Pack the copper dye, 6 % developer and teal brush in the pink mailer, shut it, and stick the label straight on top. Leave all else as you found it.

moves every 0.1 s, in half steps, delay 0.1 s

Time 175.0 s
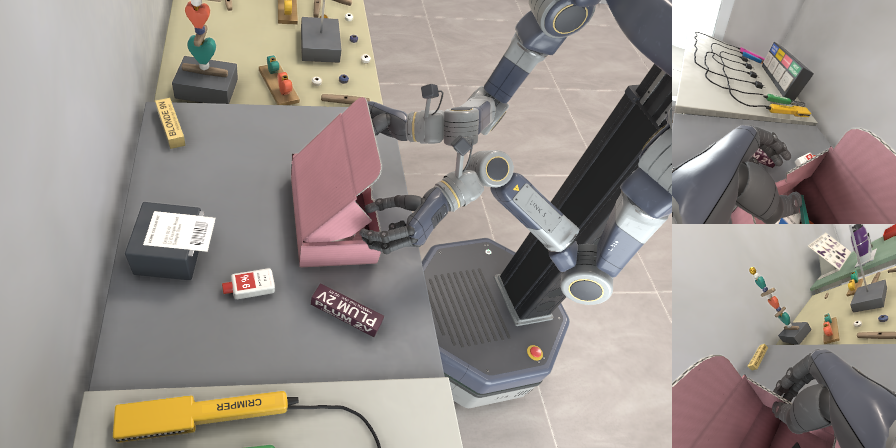C553 R521687446415537462461506592000t515537624i523550625m505551625r490543556l478542551e611707497 L534687393409538515513493599043t515482624i524424625m506424625r490459566l479461560e647708386

L537472448496504499500
L524458461491508499500
L507442493482514498500
L497430522473518497500
L493430532470522494500e427498437
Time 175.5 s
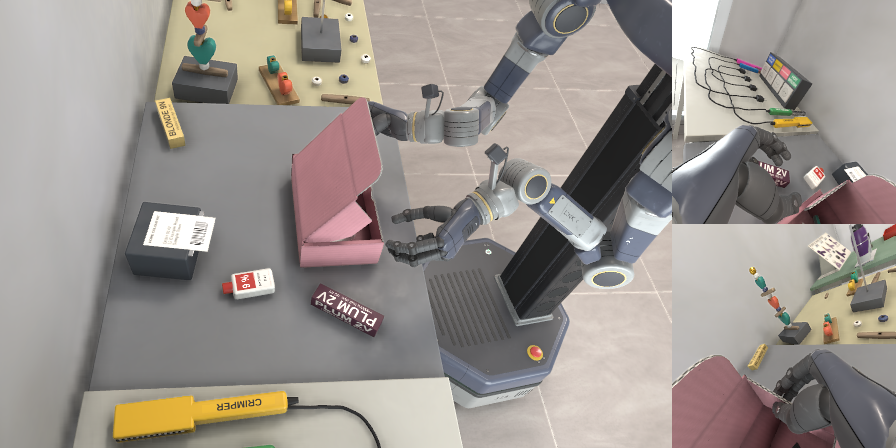C553 R522687446415537462461506592000t514537624i523550625m505551625r490543556l478542551e611707497 L544678383410541518520500598043t515482624i524424625m506424626r490459566l479461560e655708392

L492436531470524494500
L492442526472522496500
L492448526472522496500
L491452525470522494500
L489456527472522496500
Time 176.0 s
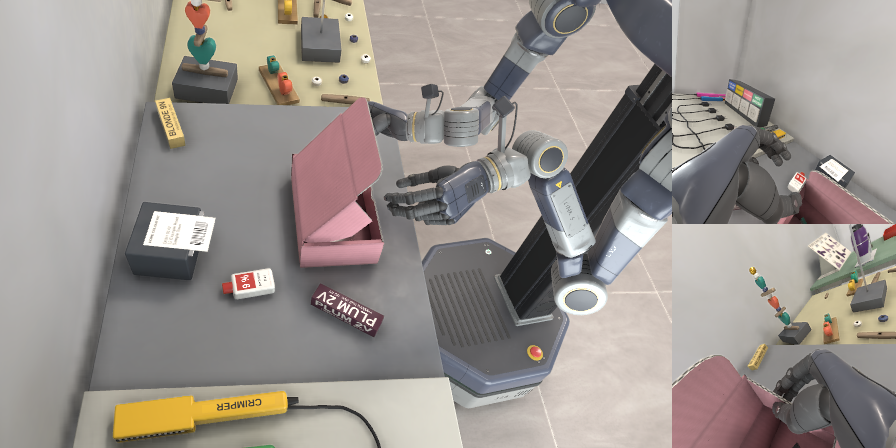C553 R522687446415537462461506592000t514537624i523550625m505551625r490543556l478542551e611707497 L542661391417551524541525588043t515482624i524424625m506424626r490459566l479461560e635705376

L489460531473524494500
L487464534471524493500
L484466538472522496500
L484468542472522496500e440456472
L481472547472524496500e439452476
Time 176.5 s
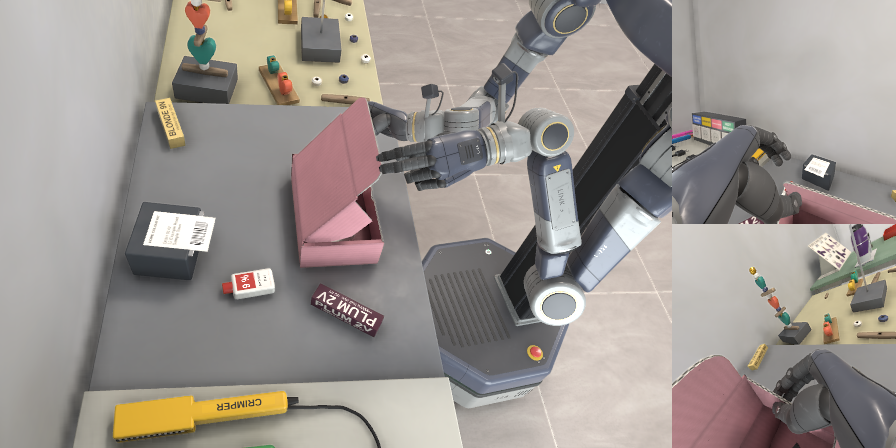C553 R521687446415537462461506592000t514537624i523550625m505551625r490543556l478542551e611707497 L538651400426562525560544567043t515482624i524424625m506424625r490459566l479461560e617696367

L476476551472524496500e441452485
L473478554472522496500
L470482557472522496500
L466486559472524496500
L463488562472524496500
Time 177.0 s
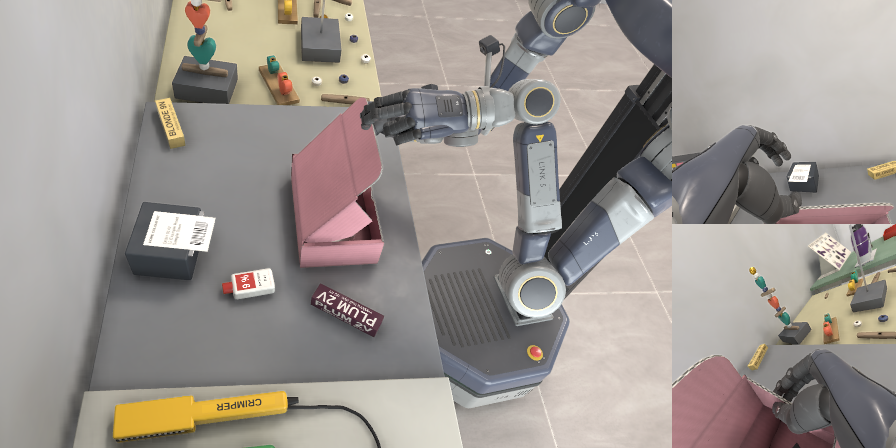C553 R522687446415537462461506592000t514537624i523550625m505551625r490543556l478542551e611707497 L532645412434571522573555541043t515482624i524424625m506424626r490459566l479461560e600682363

L463492562472522496500e457452510
L466498562472522496500e462452511
L467502560472524496500e468458512
Rt500519492m501493496 L471506555473522494500e472464513
L480516542477518494500
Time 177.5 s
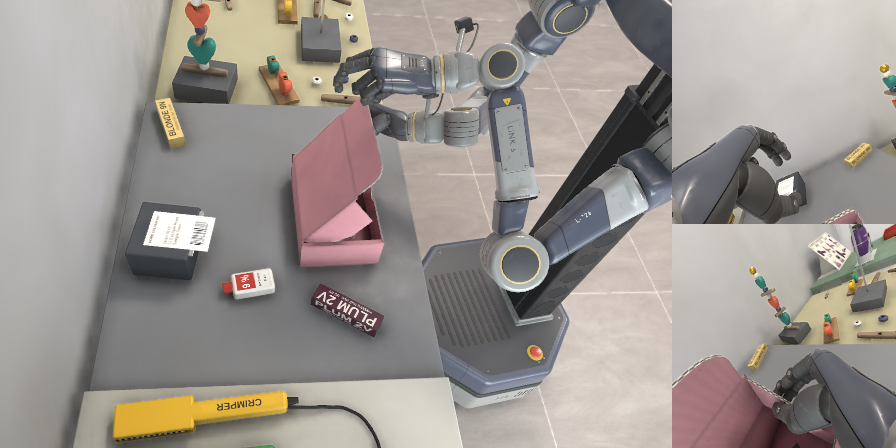C553 R522687446415537462461506592000t514537624i523550625m505551625r490543556l478542551e611707497 L521644431443581514582558504043t515482624i524424625m506424626r490459566l479461560e588669367

L490524529483514493500
Rm499495497 L500528514490508493500
L506528506496504495500
L506522499501502496500
L506512499
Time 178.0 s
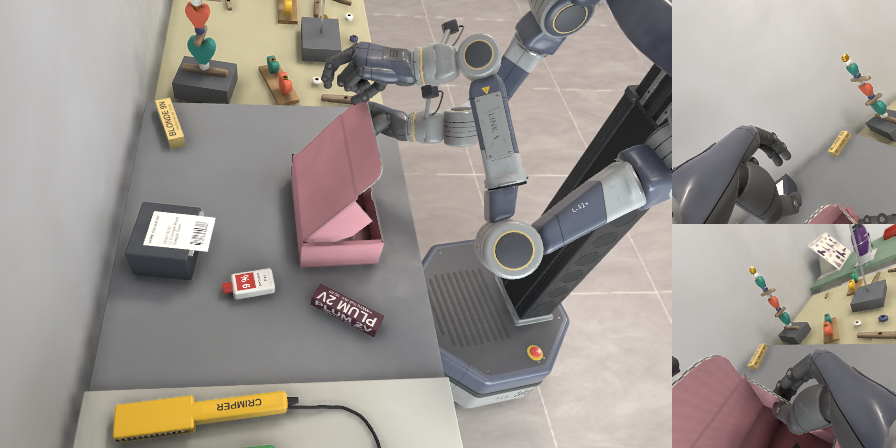C553 R521687446415537462461506592000t514537624i523550625m507551625r490543556l478542551e611706497 L518650437449585508584552487043t515482624i524424625m506424625r490459566l479461560e586666369

L504506501
hold
hold
hold
Rt500510497i499496499m500497499 L503500499498498499500
R500506500502500497500t500499500i500499500m500499500 L507502500
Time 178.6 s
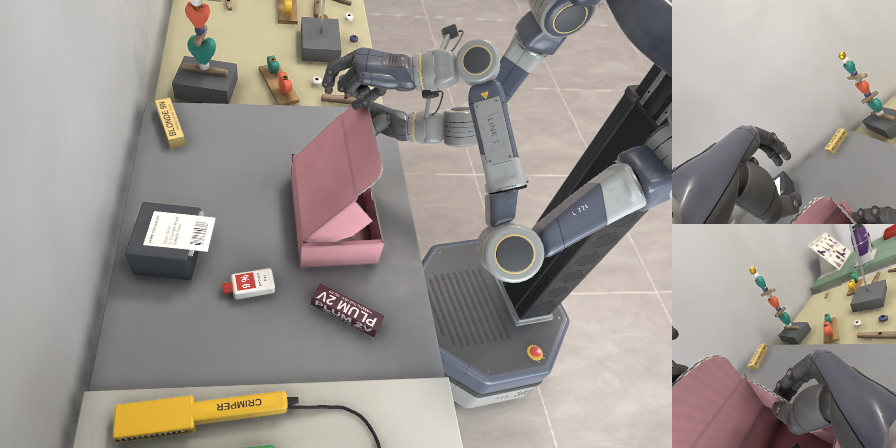C553 R522687446415537462461506592000t514537624i523550625m507551625r490543556l478542551e611706497 L519653437450586508585551487043t515482624i524424625m506424626r490459566l479461560e587668368

Rt500498500i500501500m500502500 L512504501500498500500
Rt500498500i500504500m500503500 L513506499
R501502498t500497500i501506501m500505500 L510504499498498499500
R503500499t500493500i501511500m500511500r500499502l500499501 L508502498
R509498501t500485500i500520501m500516500r500498506l501497503 L506502502
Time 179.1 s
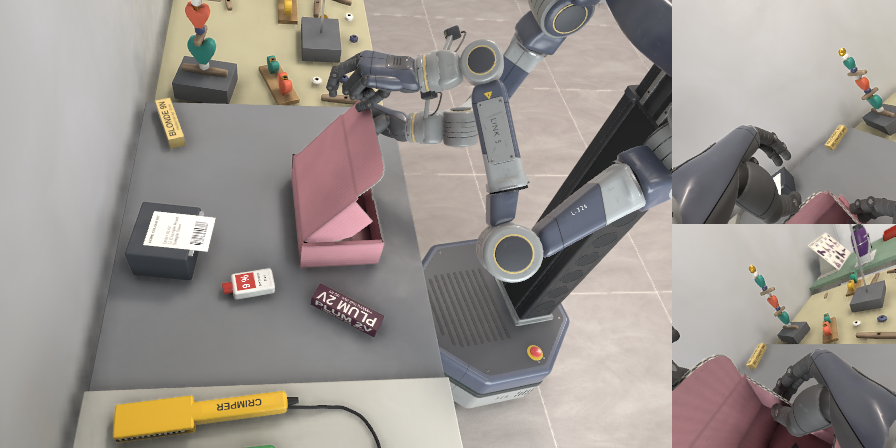C553 R521688446416538462462506592007t515533624i524555626m507555625r490543556l478542551e611706497 L521654437451587506586550488042t515481624i524424625m506424626r490459566l479461560e587668369

R517498504t500489500i500516500m500515500r500498506l500499504
R534498506r500497504l500499503
R550496514r500500505l500499506 L503500499t501501500
R550492533
R538488552
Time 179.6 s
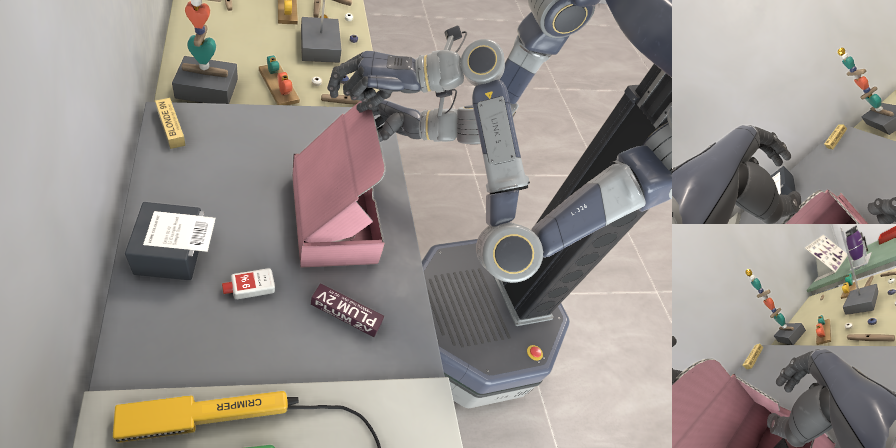C553 R528687448416539462461506592036t515521624i524572626m507572625r490539562l478540555e618707497 L522654437451587506586550488042t515481624i524424625m506424625r490459566l479461560e587669369

R519486561498498499500r500500502
R503486560499492497500 Lt501502501
R491490539502480494500
R483494515504470493500
R482496502503468495500
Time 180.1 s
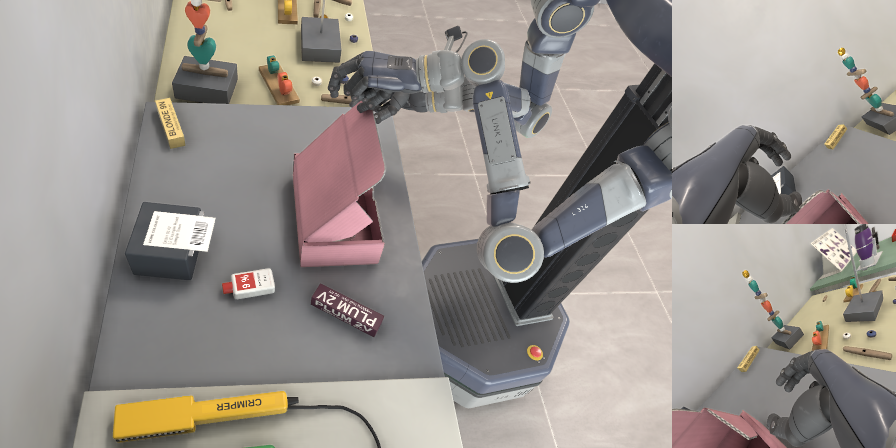C553 R532684462422542453452507587036t515521624i524572626m507572625r490540566l478539559e638707497 L522654437451587506586550488042t515482625i524424625m506424626r490459566l479461560e587669369

R484498502504470498500
R490500501506470499500
R494500498504470501500 Lt500501499
R495502497505470503500
R493506496505470503500 Lt500501499
